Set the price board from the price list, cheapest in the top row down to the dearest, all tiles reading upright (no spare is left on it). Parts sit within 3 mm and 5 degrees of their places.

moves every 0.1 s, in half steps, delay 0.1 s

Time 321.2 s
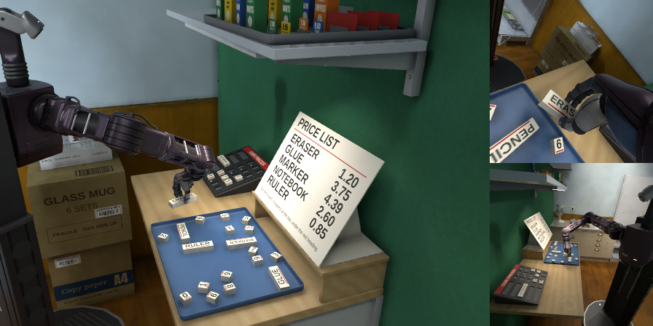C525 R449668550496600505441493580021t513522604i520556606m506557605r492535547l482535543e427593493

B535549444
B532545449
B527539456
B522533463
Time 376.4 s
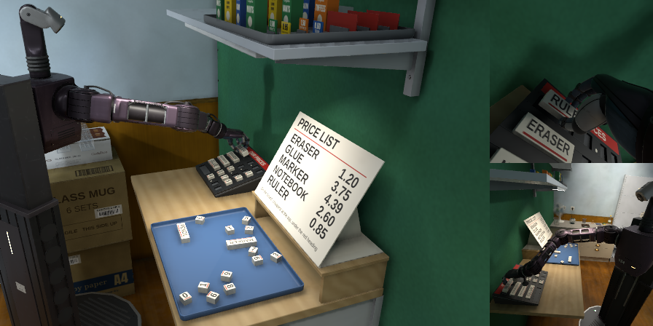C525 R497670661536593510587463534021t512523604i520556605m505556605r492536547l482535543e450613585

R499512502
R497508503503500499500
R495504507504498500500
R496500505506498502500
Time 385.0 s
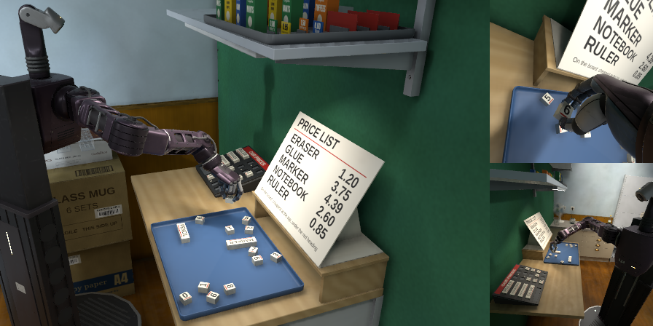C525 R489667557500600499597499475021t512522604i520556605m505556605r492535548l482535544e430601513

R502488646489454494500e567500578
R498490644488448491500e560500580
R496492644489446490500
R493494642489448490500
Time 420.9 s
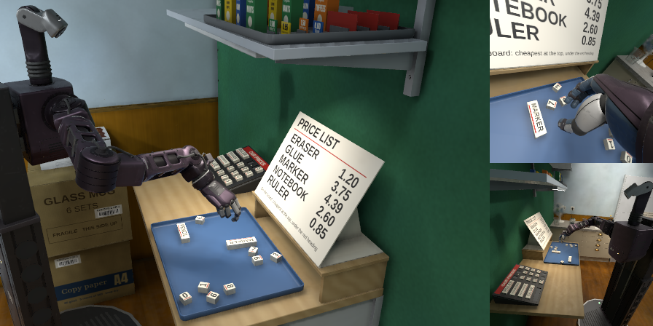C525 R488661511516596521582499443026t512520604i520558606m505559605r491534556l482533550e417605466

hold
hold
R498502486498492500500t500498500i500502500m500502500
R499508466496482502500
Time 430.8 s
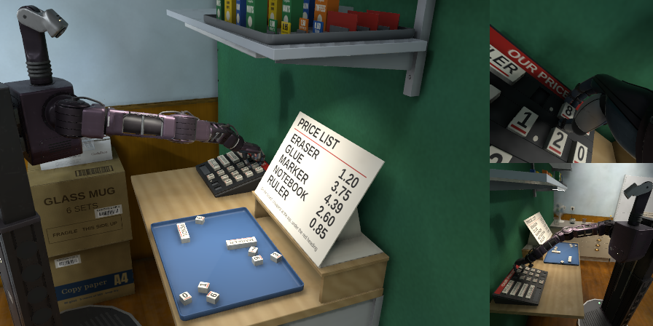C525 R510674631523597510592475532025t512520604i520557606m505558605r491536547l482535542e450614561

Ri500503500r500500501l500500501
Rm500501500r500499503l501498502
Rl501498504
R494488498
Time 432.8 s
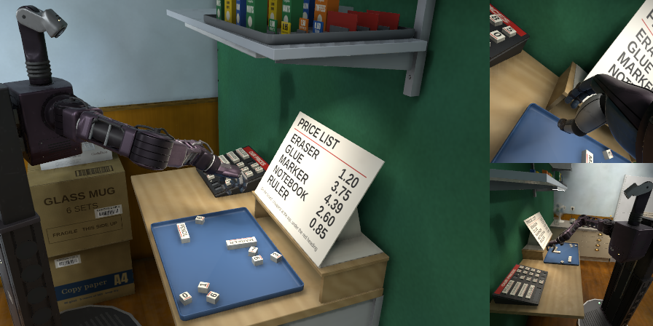C525 R494666551520598505597479514027t513519604i520559605m505559605r491533555l482533550e441601486

R534522381498588516500
R536520385500592516500
R536520387502594514500
R534524385504594512500e516500518
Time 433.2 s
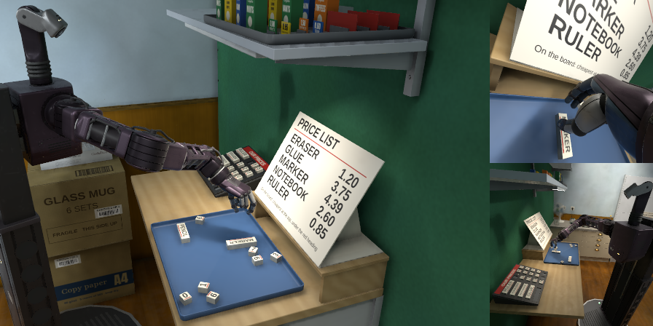C525 R499669530511599497592489463027t513519604i520559605m505559605r491533555l482533550e441601485

R534524385506594512500e520498524
R534528389506588510500
R530532402506574508500
R521536426504554504500
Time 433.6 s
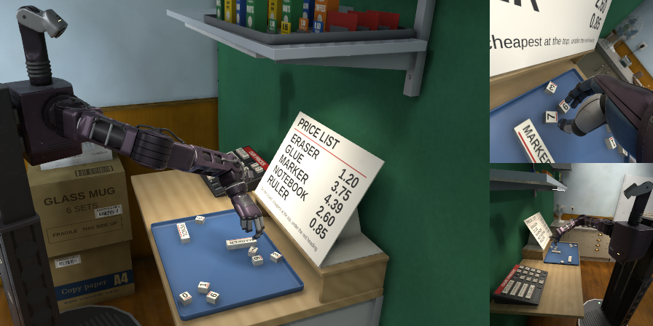C525 R506675507501600498555498417027t513519604i520559605m505559605r491533555l482533550e443601489

R513536454504534502500
R504528478502518500500
R500514494
hold
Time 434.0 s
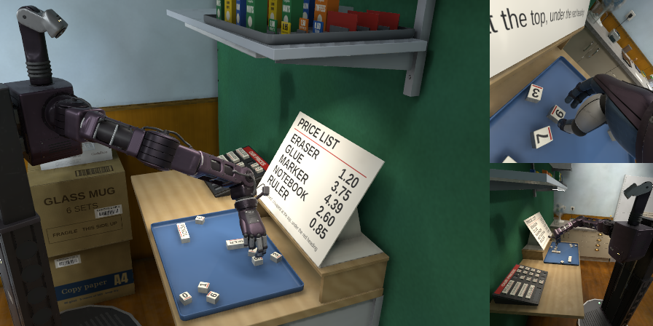C525 R508682499499600501536501407027t513519604i520559605m505559605r491533555l482533550e446604494

hold
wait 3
R498500504
hold
hold
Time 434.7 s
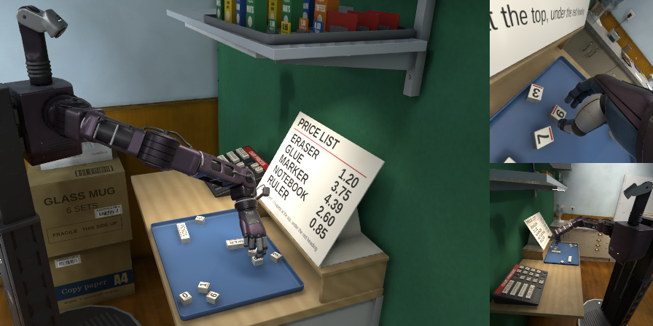C525 R508682499499600500536501407027t513519604i520559605m505559605r491533555l482533550e446605494

hold
R498512500
R498524500
R498530500
R498526500t500504500i500495500m500495500
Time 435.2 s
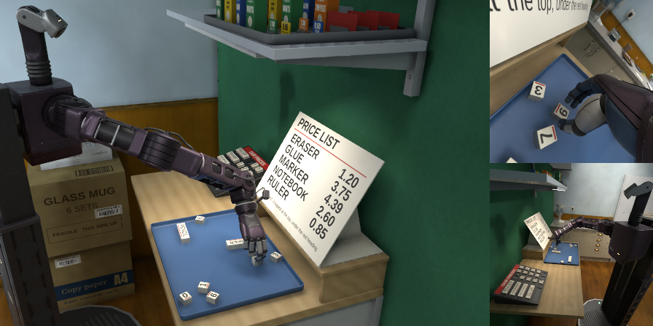C525 R508685499499600500536501407027t513519604i520559605m505559605r491533555l482533550e447606495

R498516500
R498508502t500504500i500494500m500495500
Rt500504501i500494500m500495500
Rt500502499i500498499m500498499
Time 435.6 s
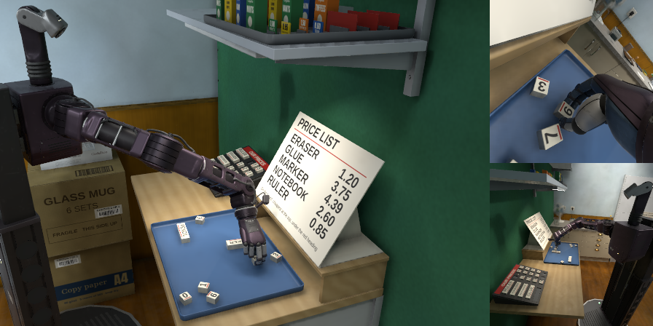C525 R508688499499600500536501407019t513522605i520554606m505554606r491533555l482533550e447607497

Rt501508498i499497498m500497498r500501499l501500499
Rt502514496i499496498m500495498r500500497l501500498
Ri499495498m500495498
R498486500i499493499m500494498r500500498l501500498
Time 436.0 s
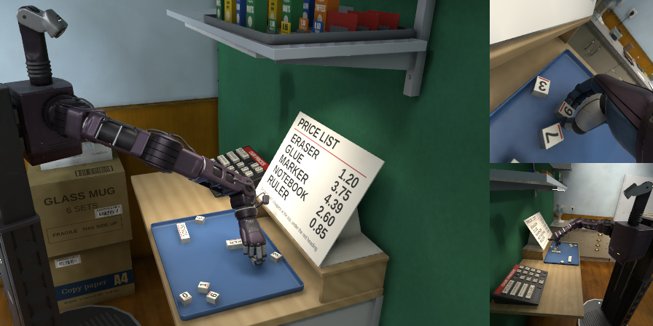C525 R508689499499600500536501407018t513523604i520554605m505553605r491534553l482533548e447607497

R498468500t501513496r500500498l501500498
R496444508498488500500i499493498r500500498
R492424524498466504500r500500498l500500498
R481420554498440506500
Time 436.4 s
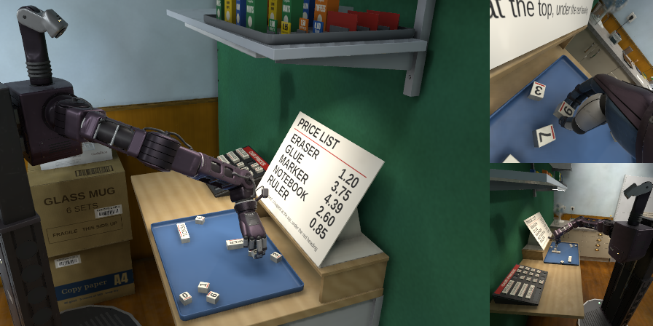C525 R508681500499600500541500409017t513523604i520553605m505553605r492534551l483533546e446605494

R467438591498420510500r500500498l500500498
R458460619496408512500
R458476627494404512500
R458486625492402510500r500501499l500501499
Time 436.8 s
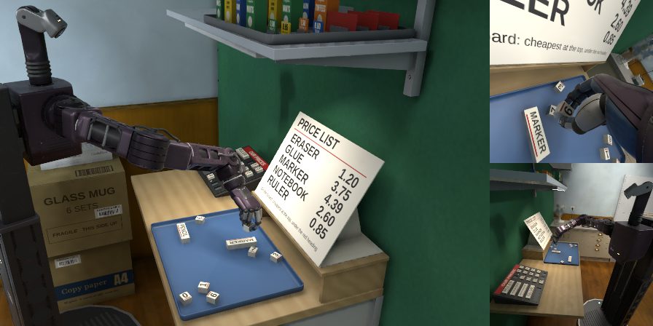C525 R501670520493600494586503449017t513523604i520553605m505553605r492533549l482533544e441601487

R458492621490402510500
R458494617490402508500e514496516
R458494617490400506500e516492520
R458494615488400504500r500501499l500501499
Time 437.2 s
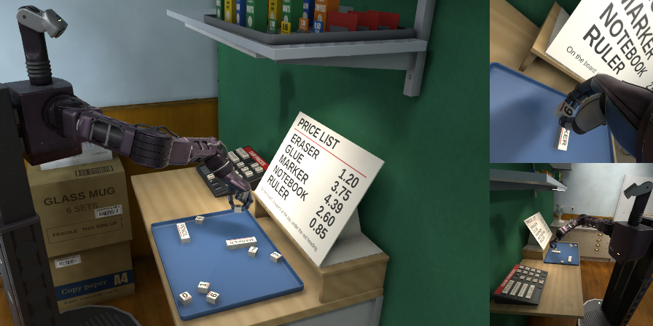C525 R494668540495599484600506505017t513523604i520553605m505553605r492534548l482534543e443601488

R456496613488402502500
R456498613488402498500
R456498613490402496500
R454500615490402496500e527494550
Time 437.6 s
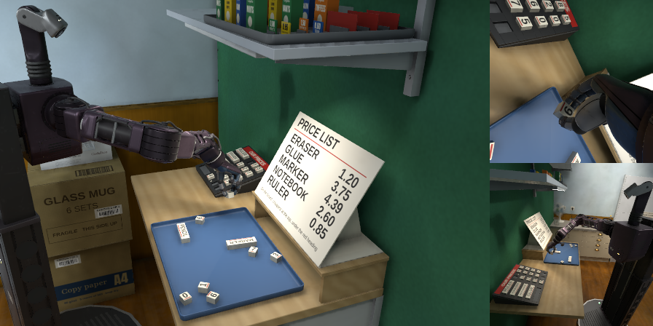C525 R487667562509597476576509565017t513523604i520553605m505553605r492535547l482535543e447600495

R452502617490402494500e529490560
R452504619492402492500e531490574
R452508623494402490500
R456516619496410490500
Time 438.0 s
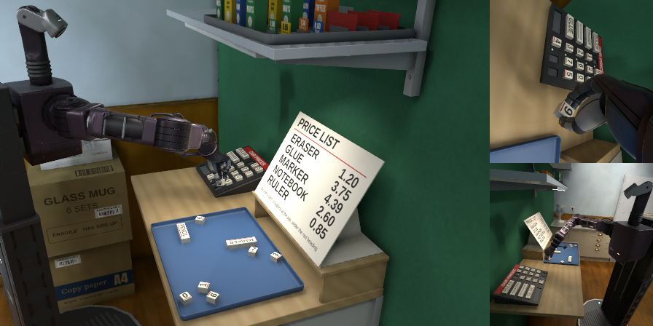C525 R479668585528594482520513597017t513523604i520553605m505553605r492535547l482535543e453599507

R464526607498424490500
R475536580498442494500
R489540548500464496500
R498532522502482498500
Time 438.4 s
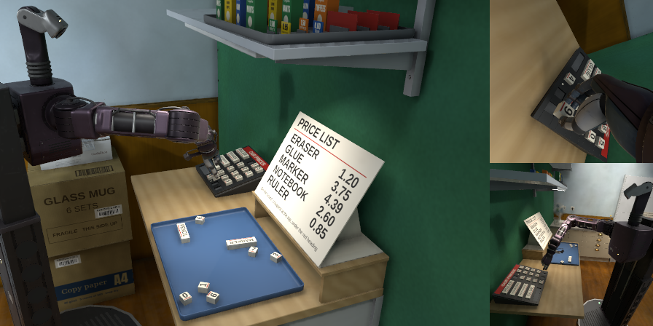C525 R473673604539592496473515595017t513523604i520553605m505553605r492535547l482535543e457599524

hold
hold
hold
hold
hold
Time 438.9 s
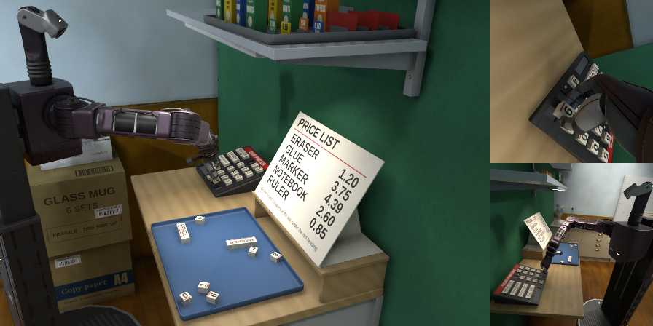C525 R473676606539592499469514594017t513523604i520553605m505553605r492535547l482535543e457601528

R500512502498498500500
R504524502498496500500
R506526502
R504520500
R500514502
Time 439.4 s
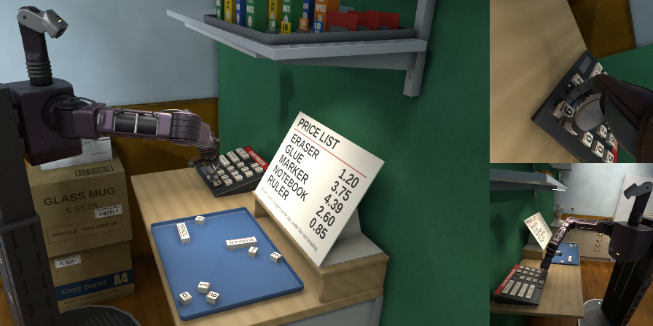C525 R474680606539592499467515593017t513523604i520553605m505553605r492535547l482535543e457603529

R500512502500500500500
R496508504500500504500
R492506502504498510500
R498504500510496520500
